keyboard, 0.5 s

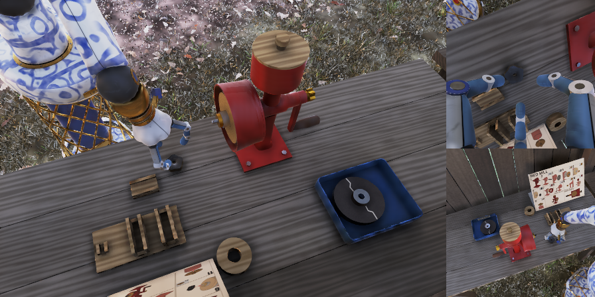R -138 647 412, 24 97 4, 82 -18 -55, 60, tips 0 -38 139, 33 19 139, -33 19 140. Base. Camera 734, 0 84 54, 100 1 0

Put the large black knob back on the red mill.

> f19 k2 e2 j12 x1
